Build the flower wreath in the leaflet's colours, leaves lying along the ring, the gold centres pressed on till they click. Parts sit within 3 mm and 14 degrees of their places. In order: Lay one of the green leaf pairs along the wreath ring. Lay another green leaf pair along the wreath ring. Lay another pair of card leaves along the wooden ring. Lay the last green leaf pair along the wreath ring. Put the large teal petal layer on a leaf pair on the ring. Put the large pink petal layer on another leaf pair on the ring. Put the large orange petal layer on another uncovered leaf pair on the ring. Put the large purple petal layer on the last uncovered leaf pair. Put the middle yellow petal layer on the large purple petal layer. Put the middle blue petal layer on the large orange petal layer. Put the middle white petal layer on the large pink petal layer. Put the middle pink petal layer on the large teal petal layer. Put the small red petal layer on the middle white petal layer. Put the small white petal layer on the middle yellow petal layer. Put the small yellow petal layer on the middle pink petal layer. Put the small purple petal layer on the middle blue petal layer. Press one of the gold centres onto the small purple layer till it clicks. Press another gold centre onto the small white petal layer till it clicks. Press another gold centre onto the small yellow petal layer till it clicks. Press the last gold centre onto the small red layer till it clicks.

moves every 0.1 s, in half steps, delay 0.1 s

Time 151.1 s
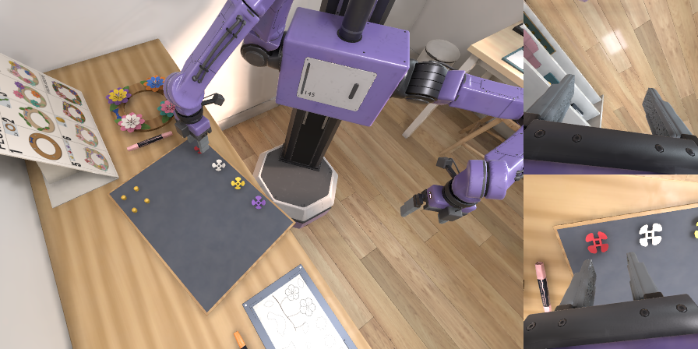C562 R462667366500600499573499432044e518559400 L621665309501600500598499482094e688614358

R501502490 L503506492
hold
hold
hold
hold
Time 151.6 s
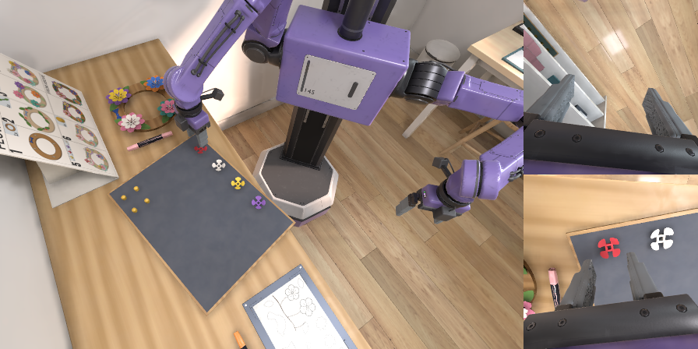C562 R462667368500600500572500430044e518559402 L620666308501600500598499480094e688614357

hold
R500524500
R499546501
R500562503
R499560501
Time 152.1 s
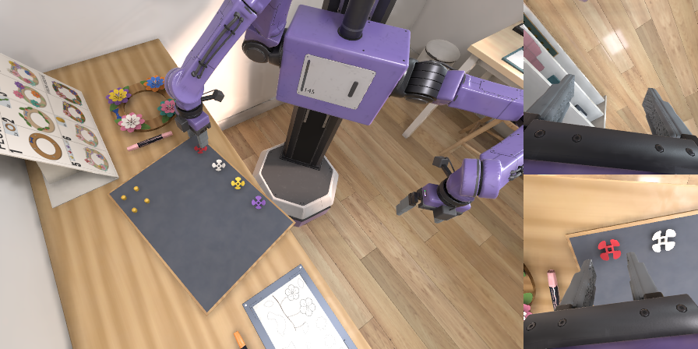C562 R462670368500600500572500430044e516560401 L620666309501600500598500480094e688614357

R499540501
hold
R501506501
hold
hold
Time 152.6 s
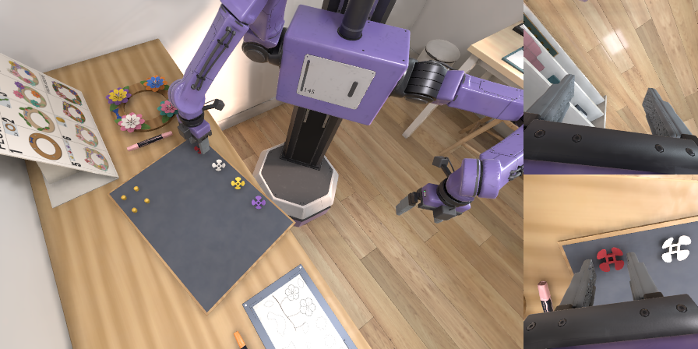C562 R462678369500600500572500430044e511561397 L620666309501600500598499480094e688614357

hold
R500512500
R500522500500500500497
R500524500
R500514500500500500497
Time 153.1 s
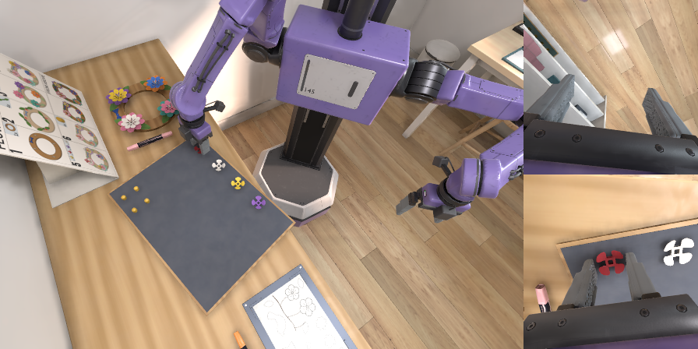C562 R462680369500600500572500430041e510562396 L620666309501600500598499480094e688614357

R500506500
R501502501500500500497
hold
R500500500500500500497
hold
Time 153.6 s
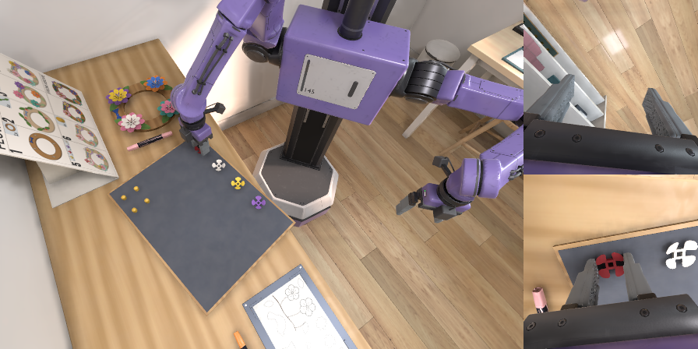C562 R462681369500600500572500430035e509562395 L620666309501600500598499480094e688614357

hold
R496476501500498500497
R486452506500492500500
R455440514500484500500e501484530
R422444524500474500500e470488524
R392464534500470500500e436494515
